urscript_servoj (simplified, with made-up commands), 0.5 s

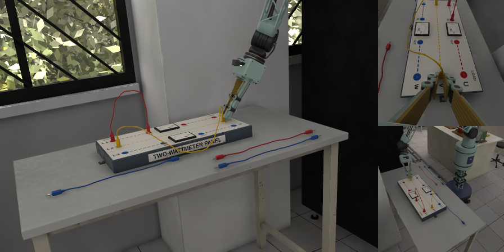R joints 97 57 87 48 46 -124, 103 -906 83, 53 -9 -85, -18 -98 -1, 14. Torso joints 221. Camera 895 408 521, -40 -87 -30, -89 44 -9
servoj([1.6896, 0.9966, 1.5195, 0.8442, 0.7944, -2.1645])
rq_move(235)
set_torso([0.221])

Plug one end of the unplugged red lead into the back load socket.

servoj([1.6897, 0.9985, 1.5134, 0.8351, 0.8011, -2.1558])
rq_move(212)
